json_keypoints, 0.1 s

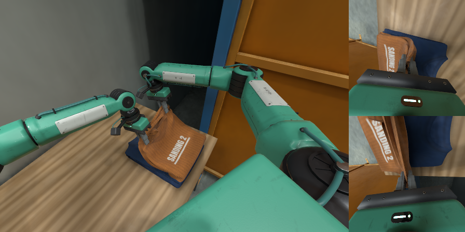R 617 -291 995, -27 -14 -95, 84 45 -31, 7. L 508 -134 982, -28 -14 -95, 84 45 -31, 7. Base. Head -32 46. Camera 126 -44 1522, 59 -36 -72, -52 -85 0
{"right": {"points": [649.9, -274.2, 1109.0, 605.5, -297.5, 999.1, 628.3, -285.3, 990.7]}, "left": {"points": [541.2, -117.5, 1096.5, 519.5, -128.2, 978.1, 496.8, -140.2, 986.5]}, "base": [0.0, 0.0, 0.000], "head": [-0.551, 0.798]}

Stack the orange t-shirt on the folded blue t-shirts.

{"right": {"points": [670.9, -261.8, 1084.8, 624.5, -287.1, 976.3, 645.1, -276.2, 967.9]}, "left": {"points": [563.0, -106.0, 1074.2, 536.8, -119.4, 957.2, 515.7, -130.6, 966.0]}}
